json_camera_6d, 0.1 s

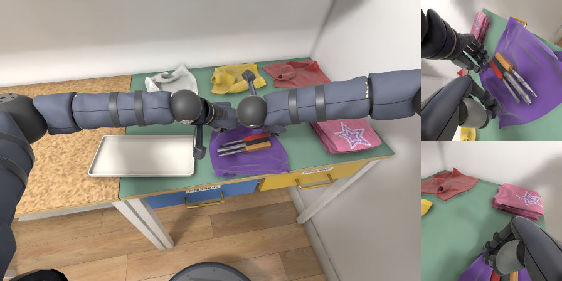R 179 -60 668, -8 18 98, 98 -15 11, 0, tips 15 34 124, 23 45 124, 4 46 125, -12 47 122, -28 49 110. L 33 -37 644, -9 18 98, -99 13 -11, 0, tips 11 -44 123, 22 -47 125, 4 -58 124, -12 -51 122, -27 -53 109. Base. Head 5 52. Camera 1343, 0 -62 -79
{"right": {"position": [0.179, -0.060, 0.668], "rotation": [-0.163, -0.973, 0.165, 0.983, -0.146, 0.112], "gripper": 0.000, "thumb": [0.015, 0.034, 0.124], "index": [0.023, 0.045, 0.124], "middle": [0.004, 0.046, 0.125], "ring": [-0.012, 0.047, 0.122], "little": [-0.028, 0.049, 0.110]}, "left": {"position": [0.033, -0.037, 0.644], "rotation": [0.144, 0.975, -0.168, -0.986, 0.127, -0.109], "gripper": 0.000, "thumb": [0.011, -0.044, 0.123], "index": [0.022, -0.047, 0.125], "middle": [0.004, -0.058, 0.124], "ring": [-0.012, -0.051, 0.122], "little": [-0.027, -0.053, 0.109]}, "base": [0.000, 0.000, 0.000], "head": [0.086, 0.906]}

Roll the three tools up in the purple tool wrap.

{"right": {"position": [0.178, -0.059, 0.668], "rotation": [-0.163, -0.973, 0.166, 0.983, -0.145, 0.112], "gripper": 0.000, "thumb": [0.017, 0.051, 0.118], "index": [0.020, 0.037, 0.120], "middle": [0.005, 0.042, 0.123], "ring": [-0.012, 0.047, 0.122], "little": [-0.028, 0.049, 0.110]}, "left": {"position": [0.033, -0.040, 0.647], "rotation": [0.148, 0.968, -0.203, -0.986, 0.129, -0.107], "gripper": 0.000, "thumb": [0.013, -0.042, 0.123], "index": [0.024, -0.053, 0.126], "middle": [0.004, -0.060, 0.124], "ring": [-0.012, -0.054, 0.122], "little": [-0.028, -0.056, 0.110]}, "base": [0.000, 0.000, 0.000], "head": [0.085, 0.906]}
